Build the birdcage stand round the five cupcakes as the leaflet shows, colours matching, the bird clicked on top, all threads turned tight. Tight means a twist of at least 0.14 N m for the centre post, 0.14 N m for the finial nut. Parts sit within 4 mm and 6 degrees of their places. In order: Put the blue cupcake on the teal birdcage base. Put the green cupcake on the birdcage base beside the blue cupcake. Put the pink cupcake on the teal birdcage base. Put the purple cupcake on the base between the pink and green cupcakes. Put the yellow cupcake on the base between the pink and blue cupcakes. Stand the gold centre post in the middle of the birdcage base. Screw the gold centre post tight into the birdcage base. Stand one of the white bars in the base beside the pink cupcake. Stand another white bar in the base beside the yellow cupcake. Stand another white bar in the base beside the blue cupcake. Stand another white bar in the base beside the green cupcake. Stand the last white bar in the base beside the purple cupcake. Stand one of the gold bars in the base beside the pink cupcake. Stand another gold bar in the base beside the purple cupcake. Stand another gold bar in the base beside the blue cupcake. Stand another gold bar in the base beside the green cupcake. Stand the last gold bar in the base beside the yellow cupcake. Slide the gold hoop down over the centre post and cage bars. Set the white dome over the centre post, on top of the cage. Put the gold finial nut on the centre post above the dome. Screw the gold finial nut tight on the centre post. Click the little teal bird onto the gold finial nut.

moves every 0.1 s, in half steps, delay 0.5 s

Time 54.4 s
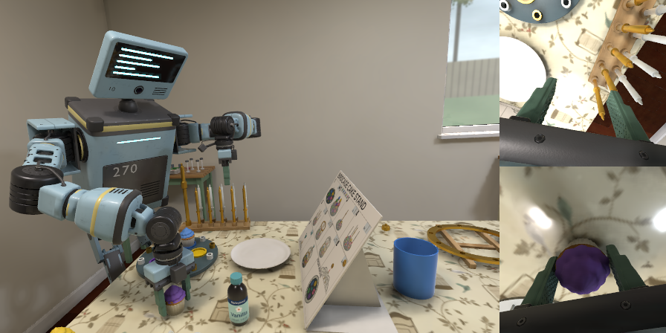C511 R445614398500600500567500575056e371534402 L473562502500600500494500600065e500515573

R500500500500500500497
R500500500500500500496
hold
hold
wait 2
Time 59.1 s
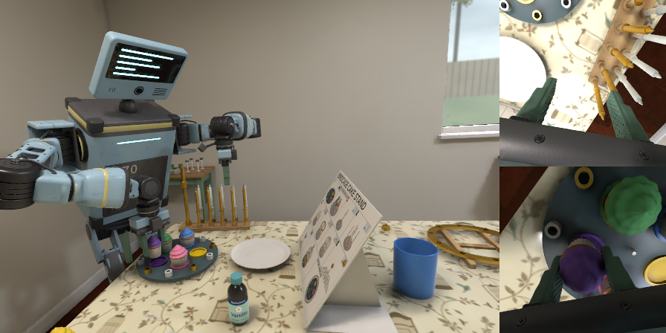C511 R416604450500600500567500575046e363529397 L472562502500600500494500600065e500516573

R503504499
R500508500
R499512502
R499516502
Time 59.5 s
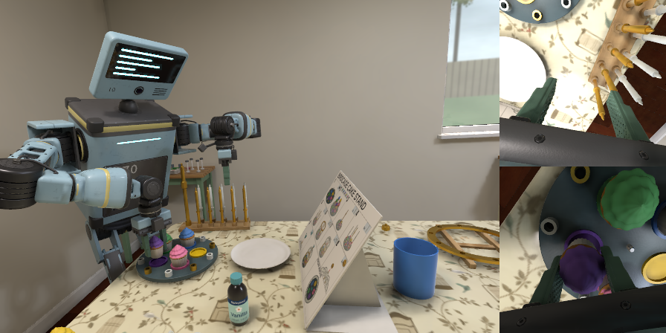C511 R417604449500600500567500575046e363529398 L472562502500600500494500600065e500516573

R500518500
R500518500
R500516500
hold
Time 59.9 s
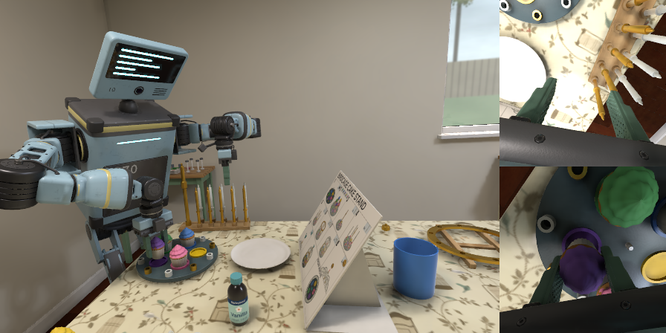C511 R418605449500600500567500575046e364530398 L472562502500600500494500600065e500516573

R500502500
R500500500
hold
R500500500500500500520
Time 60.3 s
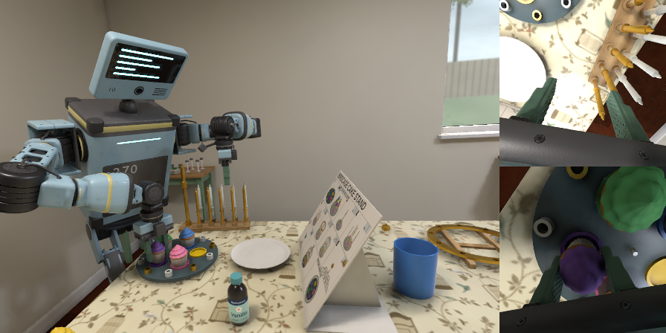C511 R418609449500600500566500575046e364531398 L472562502500600500494500600065e500516573

hold
hold
hold
hold
hold
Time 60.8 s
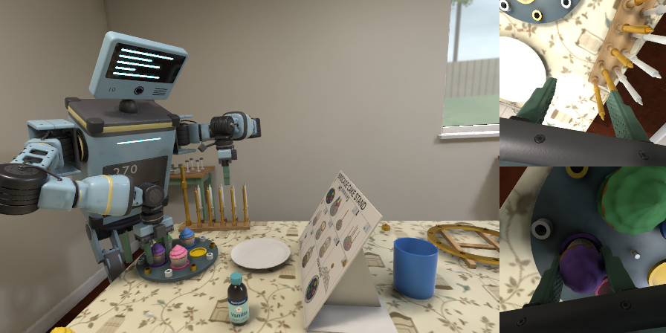C511 R418610449500600500566500575050e364532398 L472562502500600500494500600065e500516573

R500476500
R500448500e496464494
R500420496e494448490
R496406491e486444488
R489406470e464444482
R482414446500502500508
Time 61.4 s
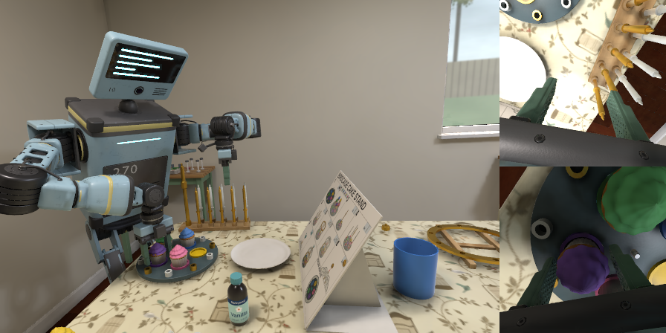C511 R418610449500600500566500575066e364532398 L472562502500600500494500600065e500516573

R473444421500506500500
R467474405500510500500
R465500397499514502500
R466512395499512502500
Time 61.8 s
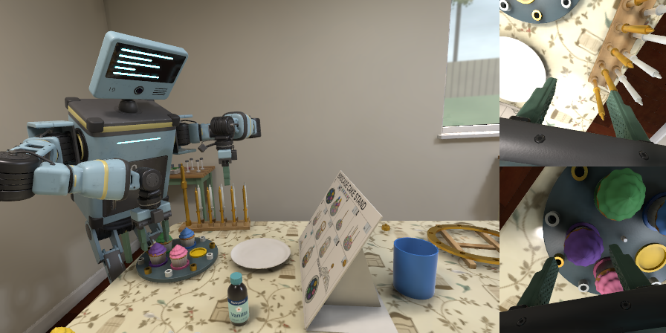C511 R418595449500600500567500575066e362523396 L473562502500600500494500600065e500516573

R465522397499510502500e424504495
R465528397500510500500e433504500
R465530397500510500500
R465530397500510500500
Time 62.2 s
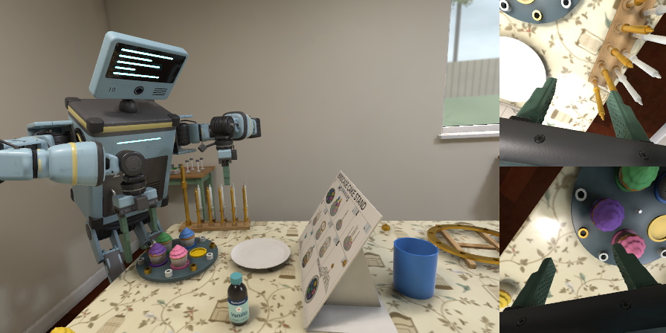C511 R411582430501600500571499571074e342516391 L472562502500600500494500600065e500516573

R465528397500510500500
R467528401500510500500
R468528403499510502500
R470526409497510501500
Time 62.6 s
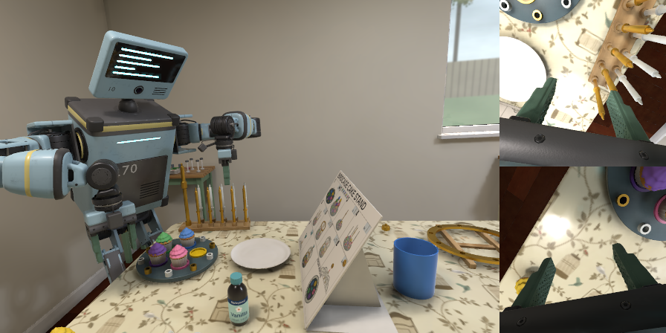C511 R405586411500600500575500566074e331517391 L473562502500600500494500600065e500515573

R474522427498508499500
R481516445e496498500
R489508470500502500500
R498500490
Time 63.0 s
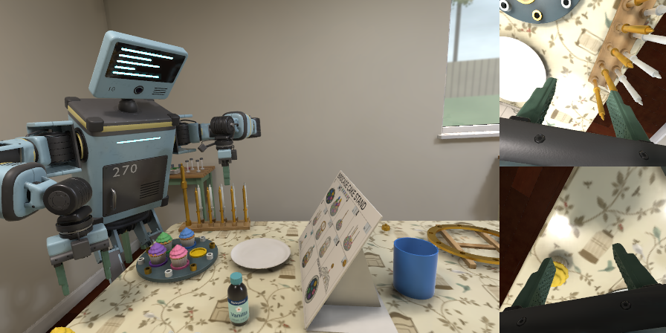C511 R397592388500600501580499560074e321519392 L472562502500600500494500600065e500515573

hold
hold
hold
hold
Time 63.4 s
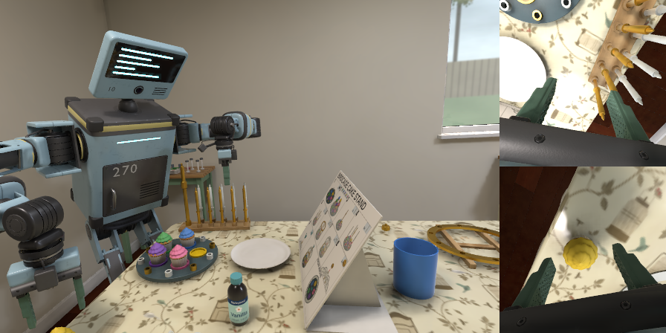C511 R391597372500600501583500555074e319521392 L472562502500600500494500600065e500515573

hold
R502502501
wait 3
R503520495500500500497
R505542489500500500496
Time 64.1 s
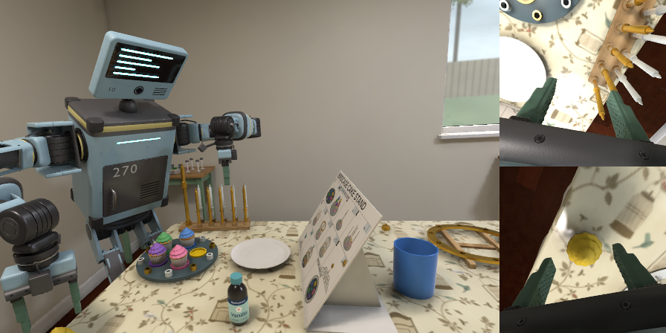C511 R391597371500600500583500555074e319520392 L472562502500600500494500600065e500516573

R506560488
R505566491497500501497
R500558496
R501542498500500500497
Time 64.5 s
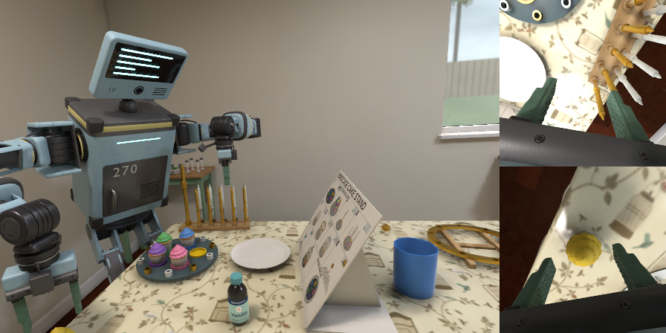C511 R391597371500600500583500555073e320520392 L472562502500600500494500600065e500516573

R501520498
R500506500500500500497
hold
hold
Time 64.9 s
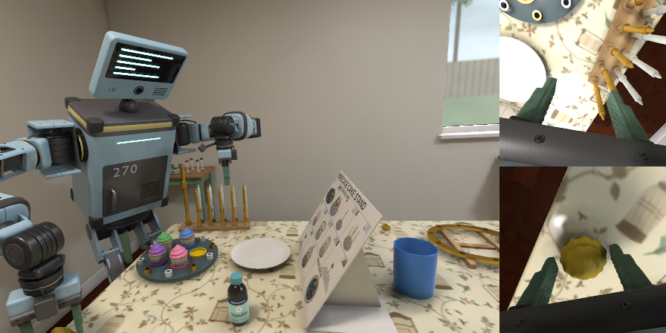C511 R392610369499600500583501555067e324525392 L473562502500600500494500600065e500516573

hold
hold
R502500501
R501498503500500500497
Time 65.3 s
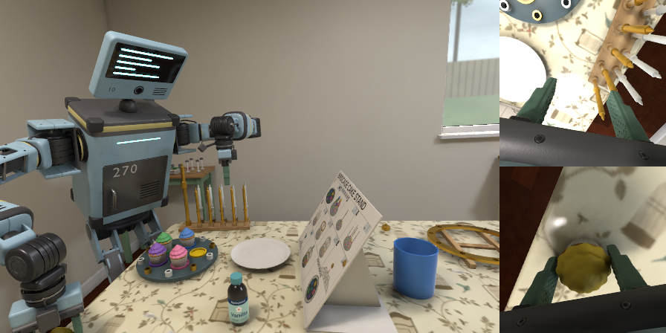C511 R392614368499600500583501555061e326528392 L472562502500600500494500600065e500516573

hold
R500498500500500500497
hold
R500500500501502498497
hold
R500500500500500500500
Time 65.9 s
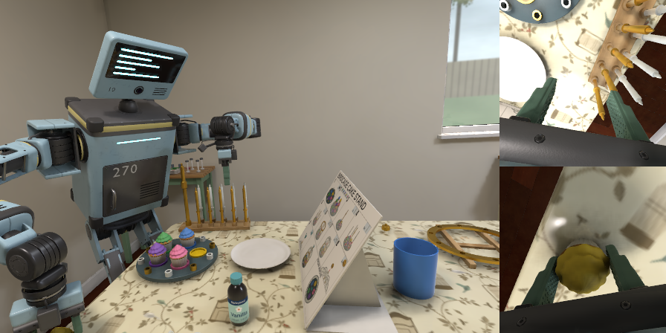C511 R392614369499600500583501555058e326528392 L473562502500600500494500600065e500516573

hold
hold
R500500500500500500497
R500500500500500500496
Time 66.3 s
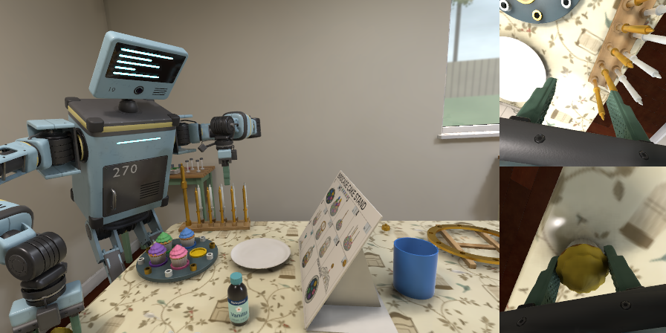C511 R392614369500600500584500554053e325527392 L473562502500600500494500600065e500516573

hold
hold
hold
R500502500
hold
